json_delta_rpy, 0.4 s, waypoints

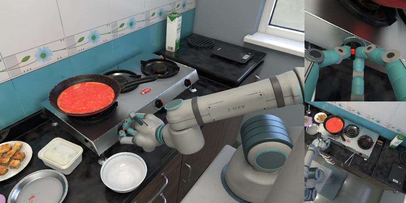R 447 114 96, 89 0 -46, -2 -100 -4, 6, tips 0 -17 178, 10 3 176, -4 10 175. Camera -23 537 696, 51 -62 -60, -77 -64 1

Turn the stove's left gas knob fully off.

{"arm": {"position": {"x": 2.4, "y": -1.5, "z": 3.2}, "rotation": {"roll": 26.4, "pitch": 3.0, "yaw": -13.6}, "grip": 0.00, "thumb": {"thumb_x": 1.0, "thumb_y": 12.2, "thumb_z": -6.2}, "index": {"index_x": -8.7, "index_y": -2.4, "index_z": -4.9}, "middle": {"middle_x": -3.7, "middle_y": -14.6, "middle_z": -2.1}}}
